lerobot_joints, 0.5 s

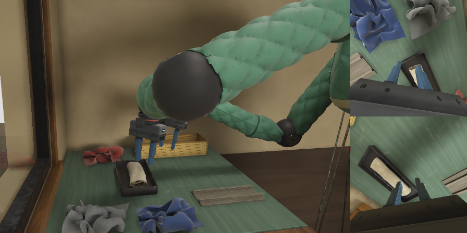R joints 30 -3 -45 94 19 -104 -58, 698 200 136, 13 14 -98, -94 -31 -17, 35. L joints 43 62 -64 114 58 -84 -33, 655 384 135, 8 9 -99, 99 13 9, 38. Torso joints 824. Base. Camera -20 1178 467, 56 -81 -18, -82 -57 1
{"right_j1.pos": 29.6, "right_j2.pos": -3.2, "right_j3.pos": -44.7, "right_j4.pos": 93.6, "right_j5.pos": 19.4, "right_j6.pos": -104.3, "right_j7.pos": -58.2, "right_grip.pos": 32, "left_j1.pos": 43.2, "left_j2.pos": 62.4, "left_j3.pos": -63.6, "left_j4.pos": 114.0, "left_j5.pos": 57.6, "left_j6.pos": -83.9, "left_j7.pos": -33.5, "left_grip.pos": 35, "t1.pos": 823.5, "forward.pos": 0.0, "left.pos": 0.0, "turn_left.pos": 0.0}

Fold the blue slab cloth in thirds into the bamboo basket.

{"right_j1.pos": 25.5, "right_j2.pos": -7.1, "right_j3.pos": -43.8, "right_j4.pos": 94.9, "right_j5.pos": 13.8, "right_j6.pos": -108.1, "right_j7.pos": -46.6, "right_grip.pos": 32, "left_j1.pos": 43.0, "left_j2.pos": 65.6, "left_j3.pos": -64.5, "left_j4.pos": 113.2, "left_j5.pos": 61.8, "left_j6.pos": -80.3, "left_j7.pos": -51.3, "left_grip.pos": 35, "t1.pos": 824.7, "forward.pos": 0.0, "left.pos": 0.0, "turn_left.pos": 0.0}
